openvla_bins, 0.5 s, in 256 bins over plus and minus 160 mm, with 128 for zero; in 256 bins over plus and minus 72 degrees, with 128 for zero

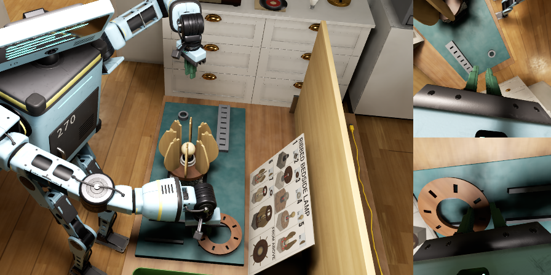R -18 321 1379, -4 67 74, -100 2 -7, 35. L -61 -238 1516, -5 67 74, -65 -59 48, 17. Base. Camera 1282, 5 -67 -74

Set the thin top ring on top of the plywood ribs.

129 82 84 129 127 128 0 128 128 128 128 128 128 40 128 128 128
